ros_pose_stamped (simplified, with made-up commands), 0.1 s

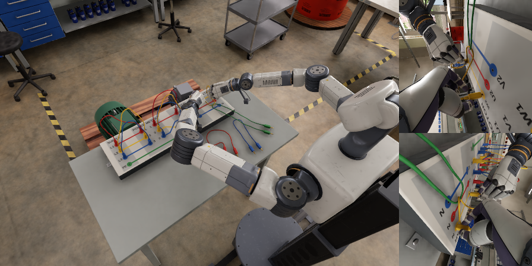R 754 -46 65, 75 3 -66, -1 100 3, 0, tips 13 38 124, 15 61 127, 7 44 62, -10 43 56, -22 42 51. L 754 87 84, 79 -2 -61, -1 100 -5, 11, tips 14 -28 124, 15 -66 126, 6 -43 73, -10 -41 64, -21 -39 59. Base. Camera 6 601 1043, 47 -36 -81, -58 -81 2
right_pose: {position: {x: 0.7540, y: -0.0458, z: 0.0654}, orientation: {x: 0.000, y: 0.910, z: 0.018, w: 0.415}}
right_gripper: {position: 0.0000}
right_thumb: {thumb_x: 0.0134, thumb_y: 0.0381, thumb_z: 0.1237}
right_index: {index_x: 0.0152, index_y: 0.0609, index_z: 0.1268}
right_middle: {middle_x: 0.0066, middle_y: 0.0445, middle_z: 0.0623}
right_ring: {ring_x: -0.0098, ring_y: 0.0434, ring_z: 0.0559}
right_little: {little_x: -0.0217, little_y: 0.0417, little_z: 0.0512}
left_pose: {position: {x: 0.7539, y: 0.0870, z: 0.0841}, orientation: {x: -0.017, y: 0.898, z: -0.020, w: 0.438}}
left_gripper: {position: 0.0114}
left_thumb: {thumb_x: 0.0144, thumb_y: -0.0283, thumb_z: 0.1239}
left_index: {index_x: 0.0151, index_y: -0.0658, index_z: 0.1256}
left_middle: {middle_x: 0.0060, middle_y: -0.0435, middle_z: 0.0733}
left_ring: {ring_x: -0.0099, ring_y: -0.0415, ring_z: 0.0638}
left_little: {little_x: -0.0214, little_y: -0.0390, little_z: 0.0587}
base: {forward: 0.0000, left: 0.0000, turn_left: 0.000}

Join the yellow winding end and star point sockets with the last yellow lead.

right_pose: {position: {x: 0.7548, y: -0.0465, z: 0.0644}, orientation: {x: 0.000, y: 0.910, z: 0.018, w: 0.415}}
right_thumb: {thumb_x: 0.0161, thumb_y: 0.0522, thumb_z: 0.1190}
right_index: {index_x: 0.0183, index_y: 0.0412, index_z: 0.1196}
right_middle: {middle_x: 0.0065, middle_y: 0.0446, middle_z: 0.0624}
right_ring: {ring_x: -0.0098, ring_y: 0.0436, ring_z: 0.0555}
right_little: {little_x: -0.0213, little_y: 0.0417, little_z: 0.0513}
left_pose: {position: {x: 0.7565, y: 0.0892, z: 0.0918}, orientation: {x: -0.007, y: 0.905, z: 0.001, w: 0.425}}
left_gripper: {position: 0.0112}
left_thumb: {thumb_x: 0.0143, thumb_y: -0.0284, thumb_z: 0.1239}
left_index: {index_x: 0.0150, index_y: -0.0657, index_z: 0.1253}
left_middle: {middle_x: 0.0059, middle_y: -0.0435, middle_z: 0.0737}
left_ring: {ring_x: -0.0099, ring_y: -0.0414, ring_z: 0.0645}
left_little: {little_x: -0.0212, little_y: -0.0391, little_z: 0.0589}
